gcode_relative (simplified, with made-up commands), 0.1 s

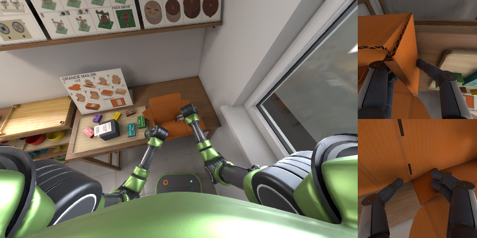R 561 -54 862, 26 37 -89, -24 92 31, 55, tips 0 -37 145, 12 35 147, -12 35 146. L 457 158 849, 44 -3 -90, -8 99 -7, 3, tips 0 4 141, 12 -18 144, -12 -14 147. Base. Head -2 60. Camera 98 -3 1665, 50 -2 -87, -3 -100 0

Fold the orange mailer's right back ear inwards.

T1 G91 G1 X-8.6 Y-6.9 Z7.1 A0.0 B0.0 C0.0 S55.2
T2 G91 G1 X0.0 Y0.0 Z0.0 A0.0 B0.0 C0.0 S0.0
